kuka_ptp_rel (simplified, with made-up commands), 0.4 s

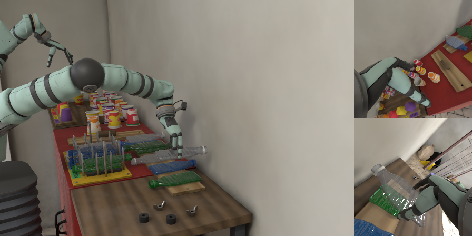R joints 119 69 -125 79 -123 110 -86, 541 -456 110, 2 1 -100, -27 -96 -1, 46, tips 13 -2 105, 13 77 106, 5 37 56. L joints 116 92 -56 120 141 -118 98, 398 248 341, 0 0 -100, -100 0 0, 81, tips 13 10 103, 18 -89 104, 3 -90 105. Torso joints 222. Base. Camera -54 -1397 506, 52 82 -25, 84 -54 -2

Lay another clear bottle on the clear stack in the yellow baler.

R: PTP_REL {A1 5.64, A2 -2.89, A3 3.95, A4 2.17, A5 7.44, A6 18.06, A7 20.29}
R: GRIP(31.3)
R: SET_middle({middle_x 0.0, middle_y 0.1, middle_z -1.4})
L: PTP_REL {A1 0.04, A2 -0.19, A3 -0.06, A4 -0.09, A5 -0.04, A6 -0.07, A7 0.10}
